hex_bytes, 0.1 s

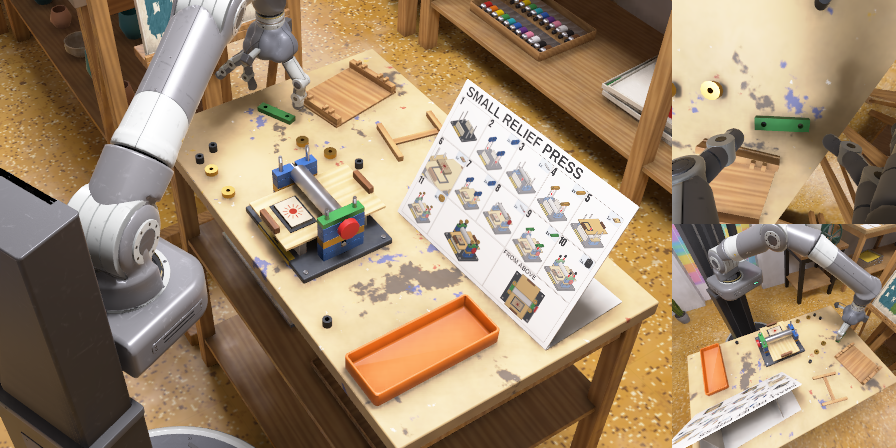R -139 1238 1643, -1 100 0, -83 -1 55, 100, tips 0 -63 176, 30 125 157, 0 60 178, -30 125 156. Base. Camera 1305, 0 71 71, 100 0 0

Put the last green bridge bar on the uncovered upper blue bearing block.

7FF80185B80080080057E800800800800800800800800800800800800800800800
